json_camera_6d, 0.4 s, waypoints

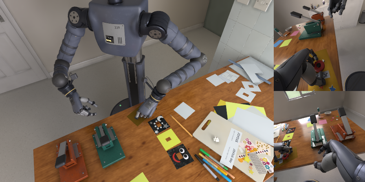R -221 97 829, 72 34 61, 4 85 -52, 17, tips 15 25 124, 15 70 126, 7 44 74, -10 40 66, -21 39 59. L 24 130 910, -18 50 85, 60 -63 50, 27, tips 16 -18 107, 16 -76 107, 7 -45 63, -10 -43 56, -22 -41 51. Camera 766, -6 -66 -75
{"right": {"position": [-0.221, 0.097, 0.829], "rotation": [0.696, -0.396, -0.599, 0.039, 0.854, -0.519], "gripper": 0.017, "thumb": [0.015, 0.025, 0.124], "index": [0.015, 0.070, 0.126], "middle": [0.007, 0.044, 0.074], "ring": [-0.010, 0.040, 0.066], "little": [-0.021, 0.039, 0.059]}, "left": {"position": [0.024, 0.130, 0.910], "rotation": [-0.783, -0.596, 0.181, 0.596, -0.632, 0.495], "gripper": 0.027, "thumb": [0.016, -0.018, 0.107], "index": [0.016, -0.076, 0.107], "middle": [0.007, -0.045, 0.063], "ring": [-0.010, -0.043, 0.056], "little": [-0.022, -0.041, 0.051]}}

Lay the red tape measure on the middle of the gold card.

{"right": {"position": [-0.221, 0.098, 0.829], "rotation": [0.696, -0.396, -0.599, 0.039, 0.854, -0.519], "gripper": 0.018, "thumb": [0.015, 0.024, 0.124], "index": [0.015, 0.069, 0.126], "middle": [0.007, 0.044, 0.074], "ring": [-0.010, 0.041, 0.065], "little": [-0.021, 0.039, 0.059]}, "left": {"position": [0.024, 0.127, 0.906], "rotation": [-0.783, -0.595, 0.181, 0.596, -0.634, 0.493], "gripper": 0.032, "thumb": [0.016, -0.013, 0.107], "index": [0.016, -0.078, 0.107], "middle": [0.007, -0.043, 0.074], "ring": [-0.010, -0.040, 0.065], "little": [-0.021, -0.040, 0.058]}}
